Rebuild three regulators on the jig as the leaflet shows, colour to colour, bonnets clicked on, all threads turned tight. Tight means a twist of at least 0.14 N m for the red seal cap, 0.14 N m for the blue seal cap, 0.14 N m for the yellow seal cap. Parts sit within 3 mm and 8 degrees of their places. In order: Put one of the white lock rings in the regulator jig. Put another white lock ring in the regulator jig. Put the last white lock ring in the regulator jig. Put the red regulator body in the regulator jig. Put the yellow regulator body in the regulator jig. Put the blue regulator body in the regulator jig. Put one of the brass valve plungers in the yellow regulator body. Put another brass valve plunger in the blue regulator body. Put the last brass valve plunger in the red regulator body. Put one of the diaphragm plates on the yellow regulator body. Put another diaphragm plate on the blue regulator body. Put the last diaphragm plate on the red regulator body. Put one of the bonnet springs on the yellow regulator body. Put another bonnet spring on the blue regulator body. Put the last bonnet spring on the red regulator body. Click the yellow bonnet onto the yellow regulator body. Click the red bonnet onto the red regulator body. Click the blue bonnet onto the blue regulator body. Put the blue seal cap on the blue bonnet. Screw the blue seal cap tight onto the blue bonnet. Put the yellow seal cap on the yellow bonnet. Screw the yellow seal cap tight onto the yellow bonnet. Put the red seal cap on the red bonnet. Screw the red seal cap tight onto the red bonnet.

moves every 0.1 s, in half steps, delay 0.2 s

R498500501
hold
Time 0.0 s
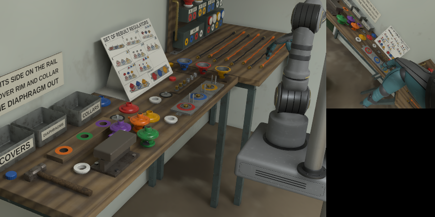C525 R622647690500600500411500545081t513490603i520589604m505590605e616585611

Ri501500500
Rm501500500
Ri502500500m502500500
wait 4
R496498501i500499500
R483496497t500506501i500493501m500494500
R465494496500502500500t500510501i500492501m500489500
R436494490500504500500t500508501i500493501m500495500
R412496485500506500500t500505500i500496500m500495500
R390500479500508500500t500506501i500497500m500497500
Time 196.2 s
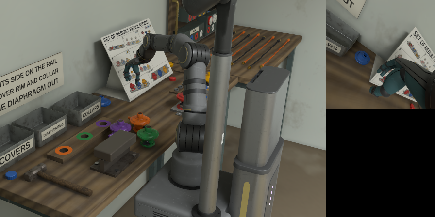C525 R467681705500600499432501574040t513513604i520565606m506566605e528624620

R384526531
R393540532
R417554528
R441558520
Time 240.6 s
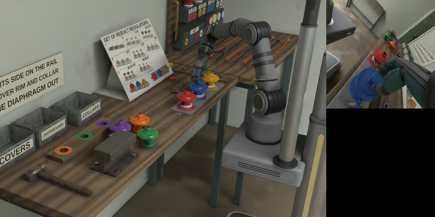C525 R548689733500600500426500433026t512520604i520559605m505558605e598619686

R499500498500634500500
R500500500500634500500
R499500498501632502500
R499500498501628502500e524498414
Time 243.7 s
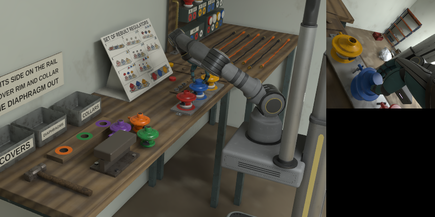C525 R548689733500600500600500492031t512518605i520562605m505561605e556642662

R501496502500370500500t501497500i500504500
R501496502500366500500i500499500m501501500
R501498502500366500500
R501500502501366502500
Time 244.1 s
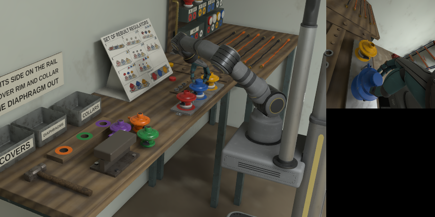C525 R548689733500600500585500553041t512513605i520568605m505566605e568631647

R500500500501366502500
R498502501500368500500
R498504501502372499500
R498502501502378499500
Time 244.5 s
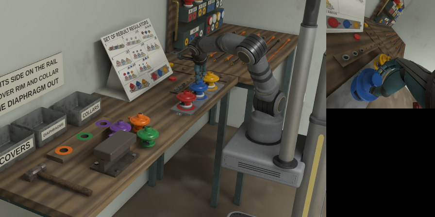C525 R548688733499600500518500598040t513513605i520565605m506566605e592619645

R498500501501386502500
R500500503500392500500
R501500504500394500500
R501500504502388499500
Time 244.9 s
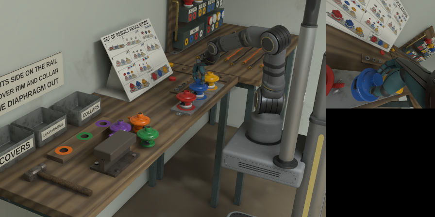C525 R548689732500600499447500585040t513513605i520565605m506566605e608615654

R500498503501382502500
R500498503501374502500
R500498503501370502500
R500498503501366502500
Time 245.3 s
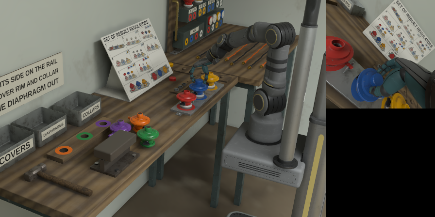C525 R548689733500600499405501533040t513513605i520565605m506566605e608614666

R500500503501366502500
R500500500500366500500
R500500500500366500500
R500500500499366498500
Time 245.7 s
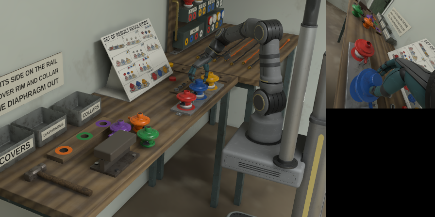C525 R548689733500600500411500454040t513513605i520565605m506566605e600618683

R500500500499368498500
R500500500499382498500
R500500500500400500500
R499500498500436500500
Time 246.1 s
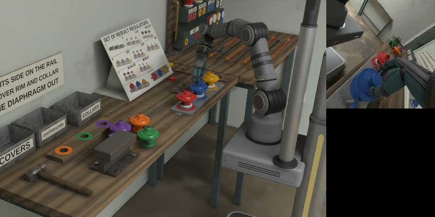C525 R548689733500600500473500404040t513513605i520565605m506566605e591626695

R497500500500468500500
hold
R500498500
hold
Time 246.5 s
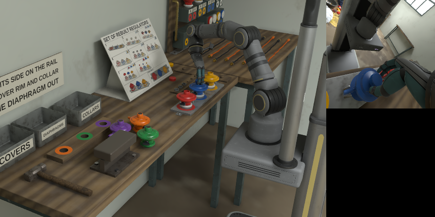C525 R548689733500600500510500401040t513513605i520565605m506566605e588628697

Rt500503500i500498500m500498500
Rt500505500i500495500m500495500
Rt500505500m500495500
Rt500505500i500495500m500495500
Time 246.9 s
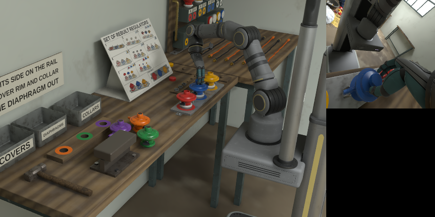C525 R548689733500600500510500401036t513515605i520564605m506564605e588628697

Rt500499500i500496500m500495500
Rt500499500i500496500m500495500
Rt500504499i499500500m500499499
Rt501514497i499497499m500496498
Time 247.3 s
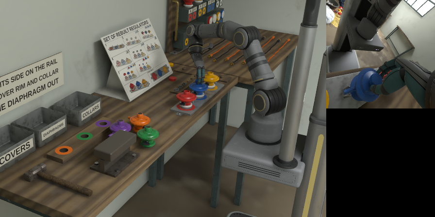C525 R548689733500600500510500401030t513516605i520559605m506559606e588628697

Rt502522494i499493498m499493497
Rt502523494i499490498m499490497
R500500500500504500500m499489496
R500500500500526500500i498489497
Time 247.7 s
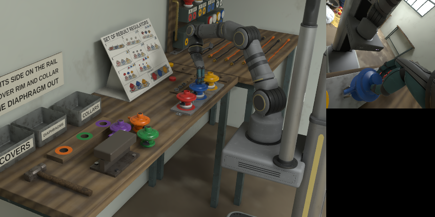C525 R548689733500600500510500401027t513519604i520559605m505559605e588628697

R500502500500556500500t501520494
R500502500500592500500
R500502500500616500500
R500502500500630500500
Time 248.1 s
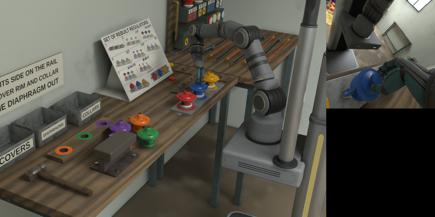C525 R548689733500600500490500400026t512520604i520558605m505558605e591626695

R500500500501634502500
R500500500501634502500
R498500501500634500500
R498502501498632501500
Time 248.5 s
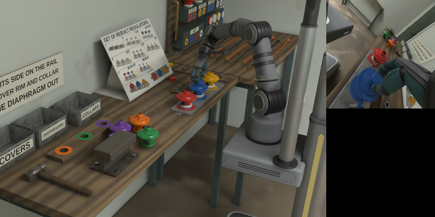C525 R548689733500600500423500436026t512519604i520558605m504558605e600618683

R498502501498632501500
R500502500500630500500
R500502500500626500500
R498500501502618499500e508502423
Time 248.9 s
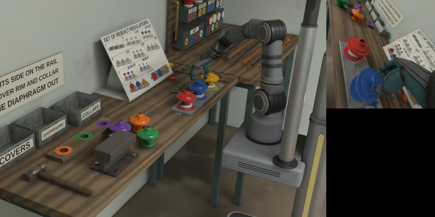C525 R548689733500600499403500523026t511519604i520558605m504558605e608614666

R498500501503610500500
R498500501502606499500e455508434
R497500500500608500500
R498500501500612500500t504521494e415520443
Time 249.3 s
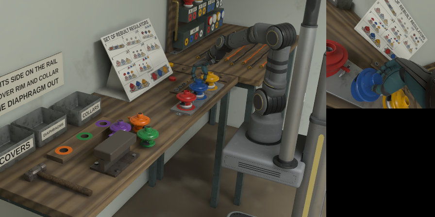C525 R548689733500600500434500575026t511519604i520558605m504558605e608615653

R498500501500620500500
R500500503500628500500e380542463
R498500501500634500500
R498502501500636500500
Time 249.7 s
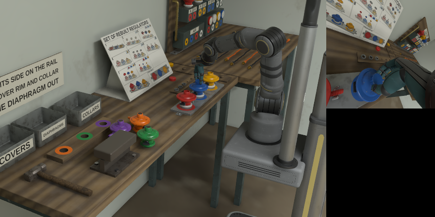C525 R548689733500600500497500600026t512519604i520558605m504558605e591619644

R498502501500634500500
R498502501500634500500
R500502500498634501500
R500502500498632501500
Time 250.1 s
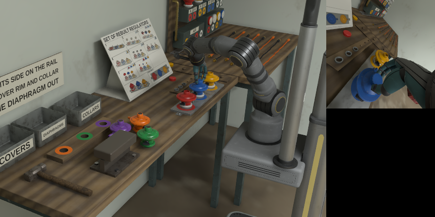C525 R548689733500600501571499570026t512519604i520558605m504558605e568631647

R500502500498620501500e446550593
R500502500500604500500
R500500500500570500500
hold
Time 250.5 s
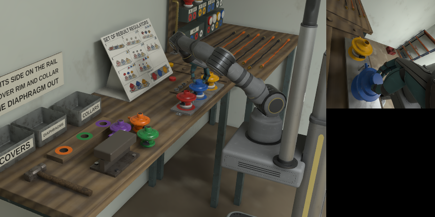C525 R548689733500600500600500493026t512519604i520558605m504558605e556642662

hold
hold
Rt503518495i499491498m501492498
Rt501508498i500496499m500497499
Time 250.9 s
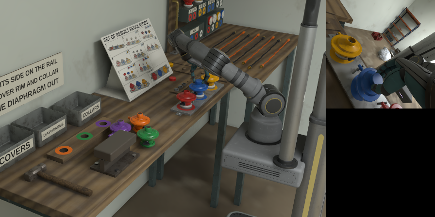C525 R548689733501600500597499477026t513519604i520558605m505558605e555644666

Rt500499500i500501500m499500500
R501498502500494503500m499501500
R501498502500470503500t500498500i499501500m500501500
R501498502500442503500t500498500i500502500m500502500e522470455
R500498500500408500500t500495500i500504500m500504500
R500498500500388500500i500506500m501506500
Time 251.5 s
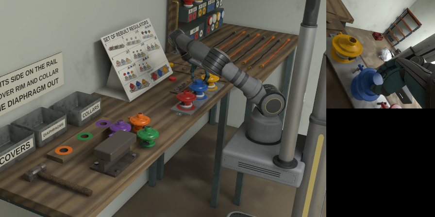C525 R548689733500600500599500486031t512517604i520561605m504560605e556642662

R500498500502374499500i500504500m501504500e577434418
R501498502502372499500i500501500
R501498502502370499500
R501498502500372500500
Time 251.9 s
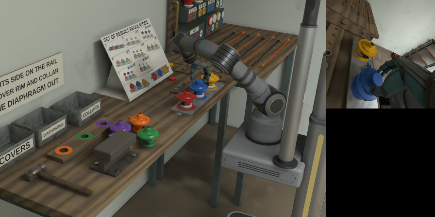C525 R548689733500600500586500551040t512513604i520566605m505566605e568631648

R500500500500372500500
R500502503500372500500
R498502501500374500500
R498502501500376500500
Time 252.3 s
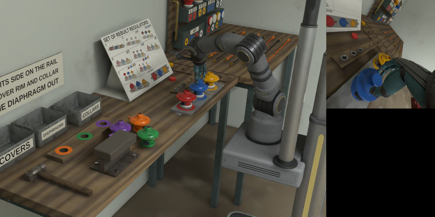C525 R548689733500600500524500597040t512513604i520565605m505566605e591619646

R498500501500384500500
R500500503501390502500
R500500503501394502500
R501500502502392499500
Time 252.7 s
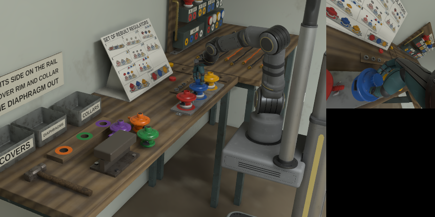C525 R548689732500600499452501588040t512513604i520565605m505566605e607615653

R500498503502388499500
R500498503502382499500
R498498504501376502500
R500500503501372502500
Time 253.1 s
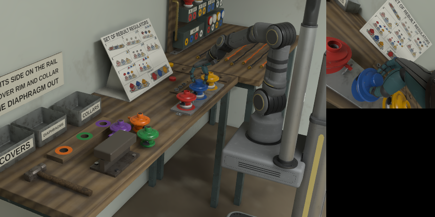C525 R548689732501600499408501540040t512513604i520565605m505566605e609614664

R500500503501370502500
R501500502500370500500
R500500500500370500500
R500500500499372498500
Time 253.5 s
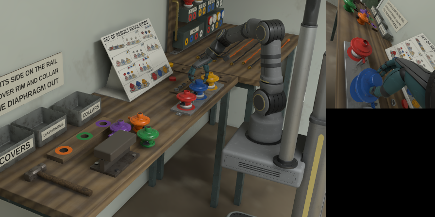C525 R548689733500600501411500455040t512513604i520565605m505566605e601617680

R500500500499372498500
R500500500499372498500
R500500500500372500500
R500500500500372500500
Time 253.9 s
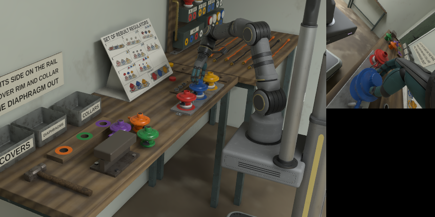C525 R548689733500600500460500408040t512513604i520565605m505566605e592624693

R500500500500376500500
R499500498499390498500
R500498500499410498500
R500498500499446498500e493504500
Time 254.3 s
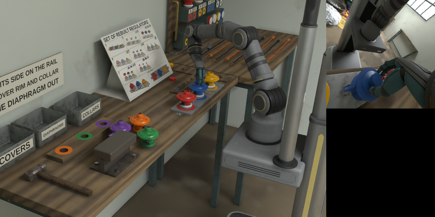C525 R548689733500600500536500407040t512513604i520565605m505566605e585630697

R498498501500474500500
hold
hold
R500500500
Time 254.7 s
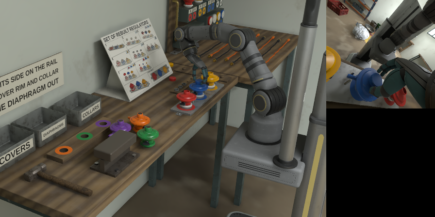C525 R548689733500600500564500423040t512513604i520565605m505566605e584630697

Rt500504500i500497500m500497500
Rt500505500i500495500m500495500
Rt500505500
Rt500504500i500496500m500495500
Rt500504500i500496500m500495500
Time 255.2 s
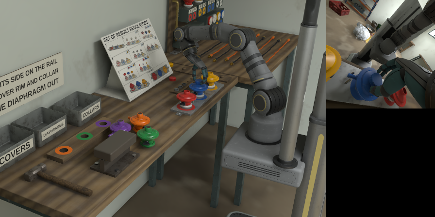C525 R548689733500600500564500423033t512516604i520562605m505562605e584630697

Rt500504500i500501500m500495500
Rt500501500i500499500m501500500
Rt501509498i499495499m500497498
Rt501515496i499491498m500493497
Rt501512497i499493499m500494498
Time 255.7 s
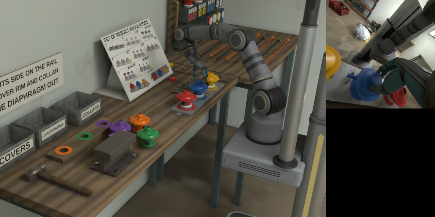C525 R548689733500600500564500423028t513519604i520560605m505559605e584630697

R501500502500508500500t501513497i499493499m500493498
R501500502500534500500
R501502502500564500500
R500502500500598500500
R500502500500618500500t503514496i499493498
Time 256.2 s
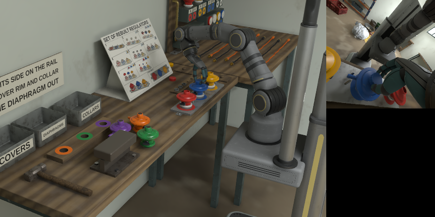C525 R548689733500600500550500413027t512520604i520560605m505558605e585630698

R500502500500630500500t503517496i499492498m499492498
R500502500500634500500t503519495i499491498m499492497
R500502500500634500500t503520494i499491498m500491497
R500502500498634501500
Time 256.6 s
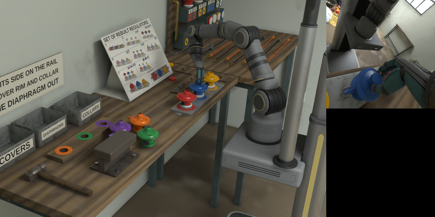C525 R548689733500600500487500401026t512519604i520559605m505558605e592625695

R500502500498634501500m500492497
R500502500500634500500
R502502499500634500500
R500502497500634500500
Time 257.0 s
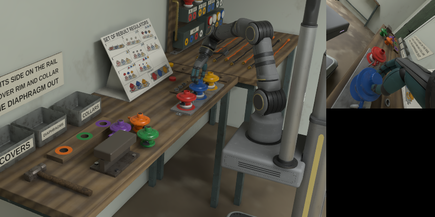C525 R548689733500600499419500442026t512520604i520559605m505558605e601617682

R500502497500634500500
R499502498502630499500
R499502498502622499500
R497500500503614500500t505519495e497504424
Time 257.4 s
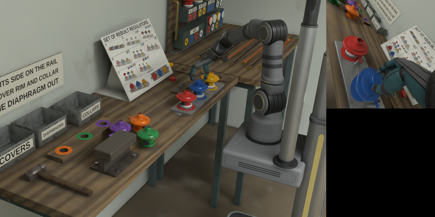C525 R548690733500600499402500521026t511520604i520559605m505558605e609614665

R497500500503606500500e465510424
R497502500502604499500
R496502498499604498500
R497500500500614500500e396534434
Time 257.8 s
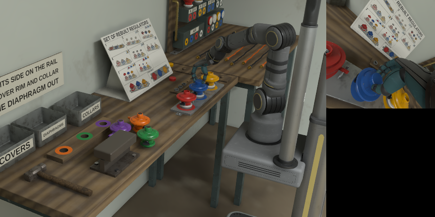C525 R548689733499600500438500579026t512520604i520559605m505558605e605615651

R498500501500624500500
R498502501502632499500e355568452
R498504501500634500500
R498504501500634500500
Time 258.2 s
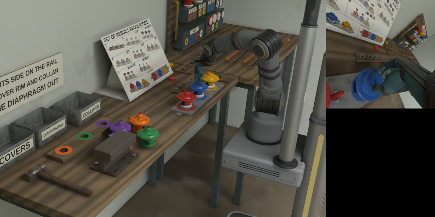C525 R548689733499600500504500600026t513520604i520560605m505558605e586622641

R498504501498632501500
R498504501498618501500
R498504501498598501500
R500502500500562500500
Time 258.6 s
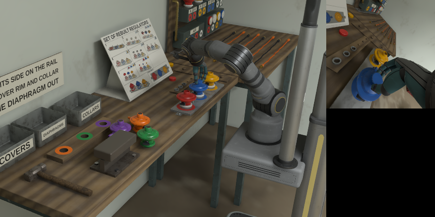C525 R548690733500600501575500566026t511520604i520559605m505559605e564636645

Rt509519495i498491498m499490497
R500500500500508500500
R500500503498502501500t511519494i498490497
hold
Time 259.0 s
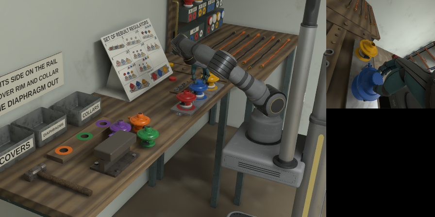C525 R548690733501600501594499535025t508521604i521559605m505558605e559640650

hold
Rt511517496i497491498m500492498
R501498502t505508499i499496499m500497499
Rt499500500i500500501m500501500
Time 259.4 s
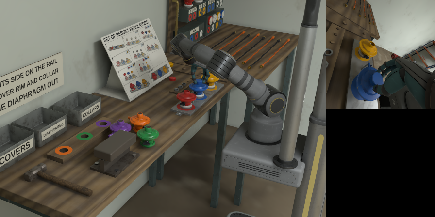C525 R548690733500600500594500535025t508521604i521559605m505558605e558640651

R500494503t500499500i500501500
R498482501t500499500i500502500m500502500
R498466501t501498500i500502500m500502500
R500442500t501496500i500504500m500504500
R501422502t503494500i499504500m500505500
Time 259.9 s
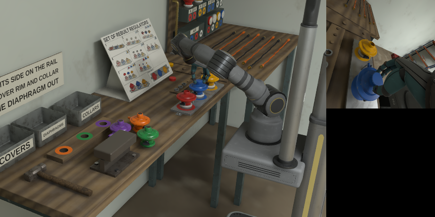C525 R548689733500600500594500534029t507519604i522561605m505560605e559640651

R501402502t504495501
R501388502m501502500
R500382503m501501500
R501392502t501500500i499500500
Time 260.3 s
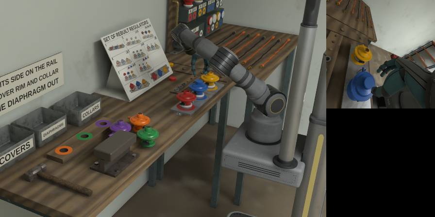C525 R548674733500600500594500535039t511514604i521565605m505565605e562636653

R501454502t501500500
R501522502
R498564501
R498562501
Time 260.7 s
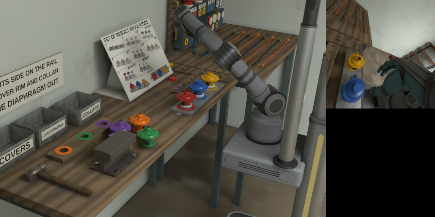C525 R548660733500600500594500535040t512513604i520566605m506565605e563634656

R500538500
hold
hold
R501500502
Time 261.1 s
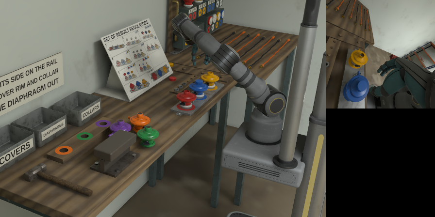C525 R548669733500600500594500535040t512513604i520566605m506565605e562636653

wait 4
R501500502
hold
hold
R501498502
R500492500501498502500
R498482497502498503500
R497470492506496508500
